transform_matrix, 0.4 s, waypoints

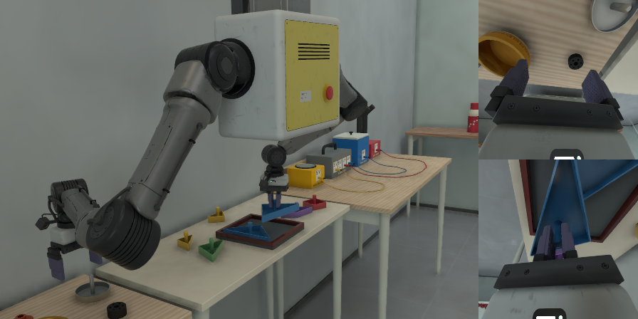R 267 -379 874, 0 0 -100, 93 37 0, 14. L 346 383 905, 0 0 -100, 0 -100 0, 94. Base. Camera -602 995 1357, 59 -79 -19, -81 -59 -4
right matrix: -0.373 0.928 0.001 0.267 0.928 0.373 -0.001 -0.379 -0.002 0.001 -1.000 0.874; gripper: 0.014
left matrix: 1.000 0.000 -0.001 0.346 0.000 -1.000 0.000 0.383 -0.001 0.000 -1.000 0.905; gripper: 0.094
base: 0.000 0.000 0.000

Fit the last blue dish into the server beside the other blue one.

right matrix: -0.569 0.822 -0.002 0.243 0.822 0.569 0.006 -0.356 0.006 0.002 -1.000 0.861; gripper: 0.008
left matrix: 1.000 0.000 0.000 0.346 0.000 -1.000 0.000 0.383 0.000 0.000 -1.000 0.905
